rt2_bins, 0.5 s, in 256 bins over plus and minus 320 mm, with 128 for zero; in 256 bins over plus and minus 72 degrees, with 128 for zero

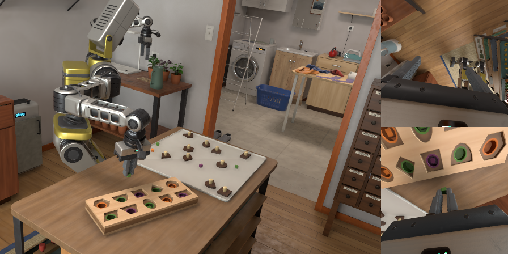R 55 -629 93, -4 18 -98, -96 -27 -1, 12. L 377 437 288, 0 0 -100, 0 -100 0, 110. Base. Camera -205 -1641 690, 39 84 -36, 92 -37 13

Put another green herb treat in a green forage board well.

0 115 103 120 128 128 127 255 128 128 128 128 128 128 0 128 128 128
